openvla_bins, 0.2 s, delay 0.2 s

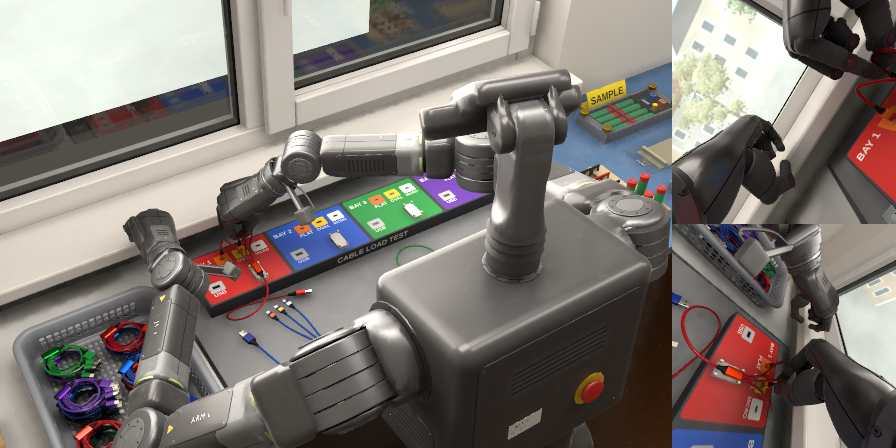R -180 17 1605, -15 52 84, -95 15 -26, 0, tips 15 39 125, 16 53 126, 6 44 66, -10 41 59, -22 40 54. L -339 33 1563, -50 24 83, 10 97 -22, 5, tips 17 -32 106, 18 -62 108, 6 -44 74, -10 -40 66, -21 -39 60. Base. Camera 1160, 0 -75 -67

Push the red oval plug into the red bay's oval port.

128 129 128 128 128 128 0 128 128 128 128 128 128 128 128 128 128 128 128 128 128 128 128 128 128 128 128 128 14 128 128 128 128 128 128 128 128 128 128 128 128 128 128 128 128 128 128
